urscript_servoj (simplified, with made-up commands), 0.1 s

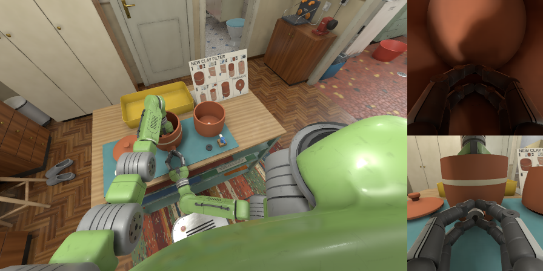R joints -58 -29 29 74 61 70 0, 457 3 73, 100 1 -1, 1 -100 0, 0, tips 19 -7 146, 18 7 146, -18 9 145, -18 -9 145. L joints -20 35 26 32 134 136 -120, 543 4 53, -28 0 -96, 0 -100 0, 0, tips 18 6 146, 18 -7 146, -18 -8 144, -18 7 145. Torso joints 746. Base. Camera 99 -27 759, 50 -20 -84, -38 -93 0
right: servoj([-1.0153, -0.5139, 0.5076, 1.2852, 1.0619, 1.2131, 0.0019])
right: rq_move(255)
right: set_thumb([0.019, -0.007, 0.146])
right: set_index([0.018, 0.007, 0.146])
right: set_middle([-0.018, 0.009, 0.145])
right: set_ring([-0.018, -0.009, 0.145])
left: servoj([-0.3494, 0.6026, 0.4501, 0.5504, 2.3422, 2.3807, -2.0967])
left: rq_move(255)
left: set_thumb([0.018, 0.006, 0.146])
left: set_index([0.018, -0.007, 0.146])
left: set_middle([-0.018, -0.008, 0.144])
left: set_ring([-0.018, 0.007, 0.145])
set_torso([0.746])
set_base([0.000, 0.000, 0.0000])

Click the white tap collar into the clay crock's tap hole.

right: servoj([-1.1142, -0.5475, 0.5087, 1.3057, 1.0452, 1.3323, -0.0395])
right: rq_move(208)
right: set_thumb([0.019, -0.023, 0.146])
right: set_index([0.018, 0.022, 0.146])
right: set_middle([-0.018, 0.026, 0.147])
right: set_ring([-0.018, -0.027, 0.147])
left: servoj([-0.3482, 0.6143, 0.4341, 0.5505, 2.3531, 2.3647, -2.0864])
left: set_thumb([0.018, 0.004, 0.145])
left: set_index([0.018, -0.003, 0.144])
left: set_middle([-0.018, -0.006, 0.144])
left: set_ring([-0.018, 0.006, 0.145])
set_base([0.000, 0.000, -0.0002])
